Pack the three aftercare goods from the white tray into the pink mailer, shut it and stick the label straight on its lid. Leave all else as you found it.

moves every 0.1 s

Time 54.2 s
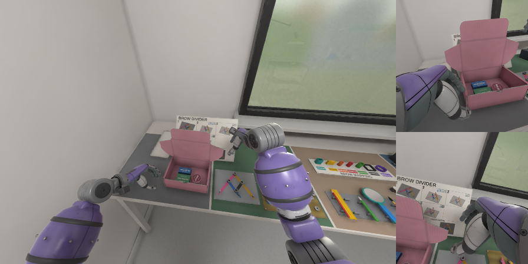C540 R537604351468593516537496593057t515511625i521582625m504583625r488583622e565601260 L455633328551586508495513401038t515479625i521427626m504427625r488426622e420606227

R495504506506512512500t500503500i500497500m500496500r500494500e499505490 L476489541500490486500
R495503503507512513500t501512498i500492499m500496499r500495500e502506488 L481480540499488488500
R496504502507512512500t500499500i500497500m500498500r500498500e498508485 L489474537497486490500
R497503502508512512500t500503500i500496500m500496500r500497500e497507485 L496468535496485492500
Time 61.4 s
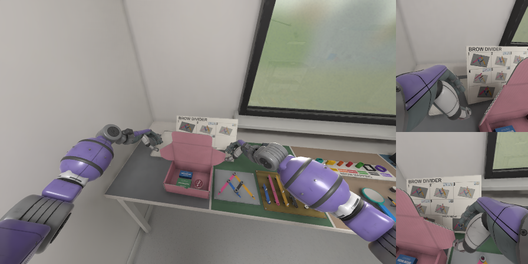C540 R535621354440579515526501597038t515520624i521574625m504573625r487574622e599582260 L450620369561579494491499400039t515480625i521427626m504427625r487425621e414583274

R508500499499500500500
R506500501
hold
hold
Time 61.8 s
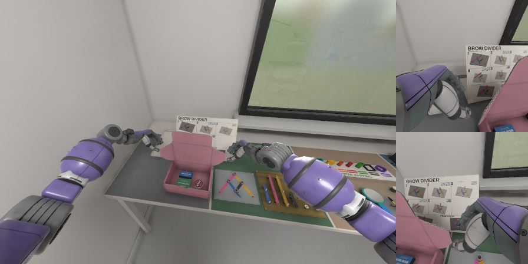C540 R538621354440579515526502597038t515520624i521574625m504573625r487574622e601581259 L451621369561579493491498400039t515480625i521427626m504427625r487425621e414584274

hold
R497500501 L502500499
R493500501499500500500 L505500499499500500500
R489500501 L509500499
R487500500498500500500 L511500499499500500500
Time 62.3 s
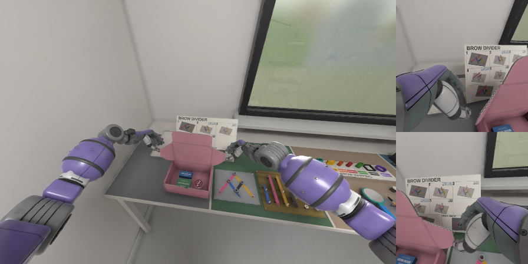C540 R536621354440579514526502596038t515520624i521574625m504573625r487574622e599581260 L452621368561579493491498400039t515480625i521427626m504427625r487425621e414584274

R487500499 L510501497499500500500
R489500498 L508500495499500500500
R492500495 L505499494
R494500494 L503499493
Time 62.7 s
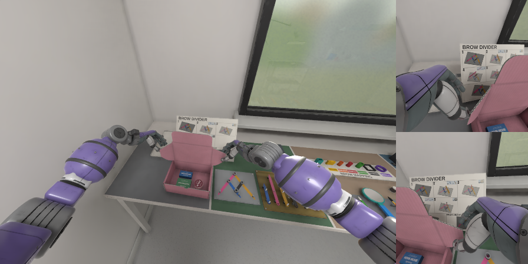C540 R531621353440579513526504596038t515520624i521574625m504573625r487574622e597583261 L456621366561579492491496400039t515480625i521427626m504427625r487425621e415585273

R495500495 L503500493
R493500495 L505500492
R492500495 L506500493
R491500495 L506500493
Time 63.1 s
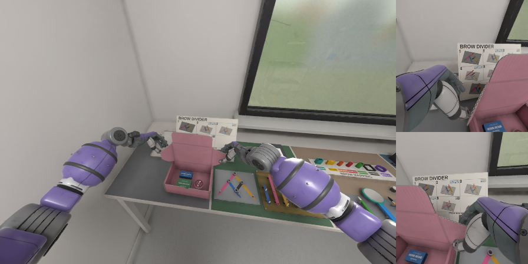C540 R528621351440579513526504596038t515520624i521574625m504573625r487574622e596584260 L458620364561579492491496400038t514480625i521427626m504427625r487425621e413586270

R491500496 L507500493t501501500
R491499498 L508500494
R491500501 L509500497
R492500503e496500506 L509500500
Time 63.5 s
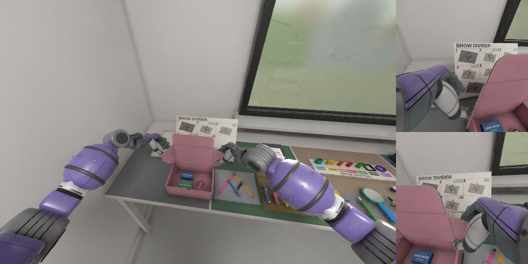C540 R524620350440579513526504596038t515520624i521574625m504573625r487574622e594586261 L461621361561579492491496400039t515480625i521427626m504427625r487425621e413588268

R495500504 L507500503t501500499
R496500504 L505500503
hold
hold
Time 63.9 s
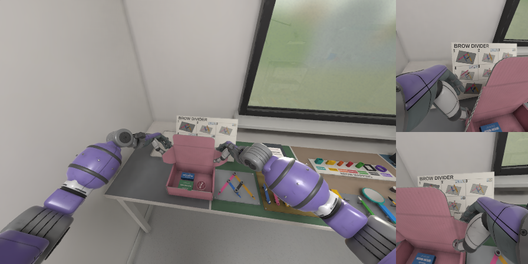C540 R522620351440579513526504596038t515520624i521574625m504573625r487574622e593586263 L464620362561579492491496400039t515480624i521427626m504427625r487425621e414588269

Lt500500501
hold
Rt500499500
R498500500t501504500i500498500m500498500
R496500501500499500500t500501500r500498500
R492500501501498500500t500502500i500499500m500499500r500496500
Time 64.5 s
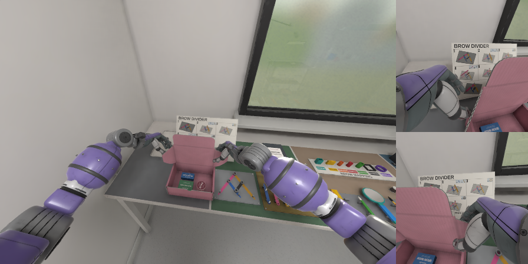C540 R521620351440579513526504597036t515522624i521573625m504573625r487574622e592586263 L463620362561579492491496400038t515480625i521427626m504427625r487425621e414588269

R490500501502498500500t501510498i500494499m500497499r500493500
R489501501502498500500t500504500i500496500m500495500r500496500
R489501501502498500500i500494500r500495500
R492500501t499500501m500496500r500495500
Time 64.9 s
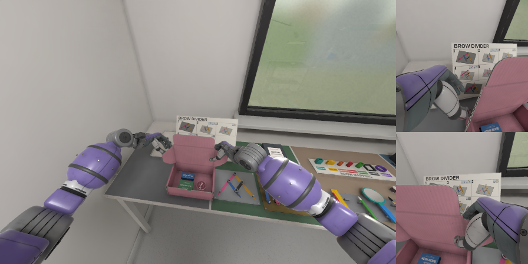C540 R517621352440579513523502597026t515527623i521568625m504569625r487568622e590587264 L463620362561579492491496400038t515480625i521427626m504427625r487425621e414588269

R495500500501499500500t500502500i500497500m500495500
Rt500503500i500496500
Rt500503500
R500500500t500503500i500496500m500496500r500497500
